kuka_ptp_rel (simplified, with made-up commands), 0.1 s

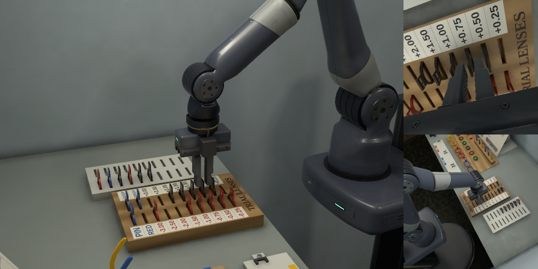R joints 3 32 95 0 53 -87, 477 -20 65, 0 0 -100, -100 10 0, 13. Torso joints 456. Camera 872 857 609, -37 -83 -41, -91 41 0

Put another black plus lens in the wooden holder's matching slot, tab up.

PTP_REL {A1 0.82, A2 -0.23, A3 -1.17, A4 0.00, A5 1.41, A6 -0.82}
